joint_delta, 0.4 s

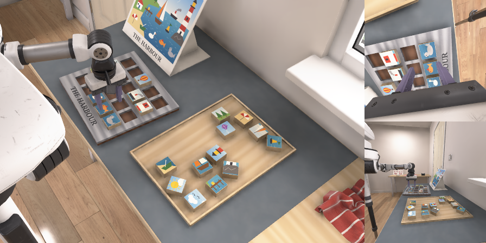R joints -97 88 88 132 91 93 67, 547 185 83, 0 1 -100, -98 21 0, 55. Torso joints 585. Base. Camera 100 -552 982, 47 44 -76, 71 -71 3

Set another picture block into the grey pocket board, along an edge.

R637503495593486500255500 T498 B500500500
